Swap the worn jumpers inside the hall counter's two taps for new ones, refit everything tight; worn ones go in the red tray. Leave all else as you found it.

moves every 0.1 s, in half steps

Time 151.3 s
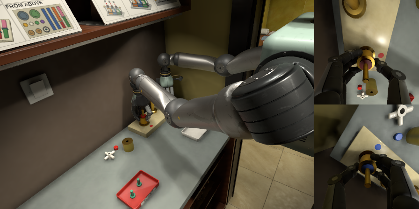C531 R501652511501600501511501401033t500476645i523518645m500527647r477516645e569589461 L467653464501600499580499440034t500525645i523481645m500473647r477484645e509597384

R499500496
R499500496
R499498496
hold
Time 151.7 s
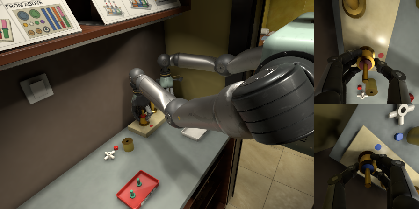C531 R501653511501600501511501401033t500476645i523518645m500527647r477516645e569589461 L467653463501600499580499440034t500524645i523481645m500472647r477484645e509597384

hold
R501500497501526502500 L498502494500524500500
R502500496503552501500 L497502492502552499500
R502500496502574499500 L497502492502574499500
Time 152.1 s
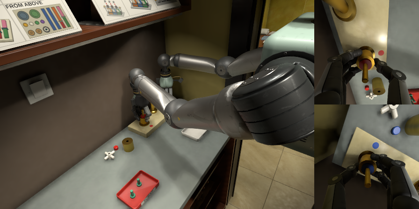C531 R501653511501600501485502401033t500476645i523518645m500527647r477516645e569591460 L467653463501600500562499422034t500524645i523481645m500472647r477484645e509597383

R502500496500592500500 L495502493500588500500
R502500496501600502500 L495502493499594498500
R504500495503600501500 L495502493499596498500
R504500495503598501500 L494502495502596499500
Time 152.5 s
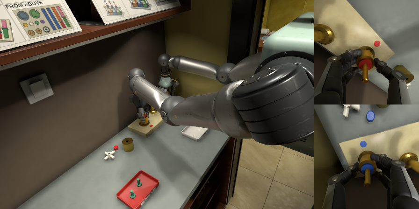C531 R501653511501600501428501431033t500476645i523518645m500527647r477516645e570597455 L467653463501600499505499400034t500524645i523481645m500472647r477484645e506594384

R504500495503598501500 L495502496502596499500
R504500495502600499500 L495502496501598497500
R504500495502598499500 L497502495499596498500
R503502493502598499500 L498502497500596500500
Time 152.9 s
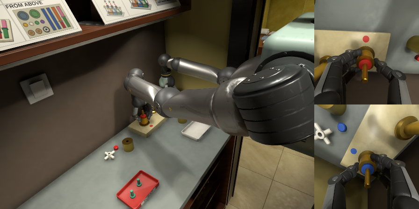C531 R502653511501600501400501508033t500476645i523518645m500527647r477516645e570601452 L466654464501600499431499428034t500524644i523480645m500472646r477484645e501587385

R503500493501598502500 L498502497502596499500
R503500493501598502500 L498502497501596497500
R502500492502596499500 L499502496501596497500
R500500493501582497500 L501502497500596500500t500489497i500505499m500518496e501488504
